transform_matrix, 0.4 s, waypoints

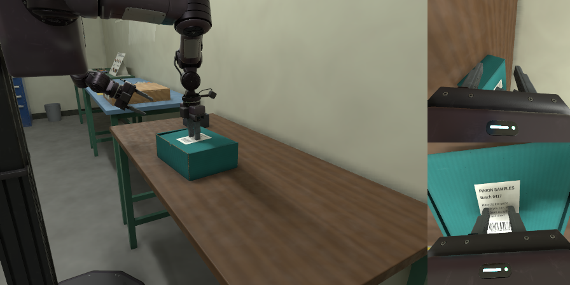R 484 4 110, 5 0 -100, 8 -100 0, 36. L 383 262 186, 83 -23 -50, 48 -14 86, 60. Base. Camera 32 -950 446, 46 82 -33, 87 -49 0
right matrix: 0.995 0.078 0.054 0.484 0.078 -0.997 0.002 0.004 0.054 0.002 -0.999 0.110; gripper: 0.036
left matrix: 0.270 0.484 0.832 0.383 0.963 -0.137 -0.233 0.262 0.001 0.864 -0.503 0.186; gripper: 0.060
base: 0.000 0.000 0.000

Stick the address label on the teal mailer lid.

right matrix: 0.996 0.077 0.055 0.500 0.077 -0.997 -0.001 0.004 0.055 0.005 -0.998 0.118
left matrix: 0.270 0.484 0.832 0.384 0.963 -0.137 -0.233 0.263 0.001 0.864 -0.503 0.186
